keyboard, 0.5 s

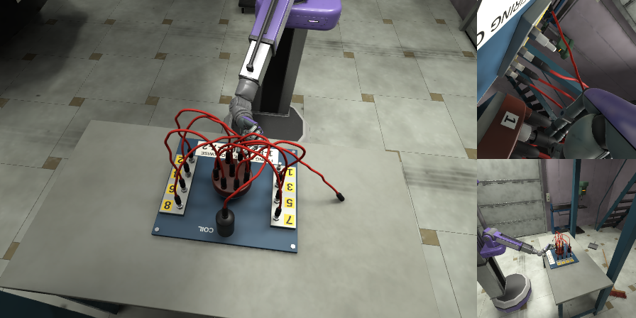R 30 698 515, -46 -7 -89, 86 -28 -42, 3, tips 7 37 122, 24 52 120, 7 57 126, -8 29 64, -17 31 56. Base. Camera 823, 2 82 57, 100 -2 0

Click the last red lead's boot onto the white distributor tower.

> a2 f15 q2 x3 thumb -1 -1 4 index -1 -1 -1 middle -1 -2 -2 B 0 0 0.1
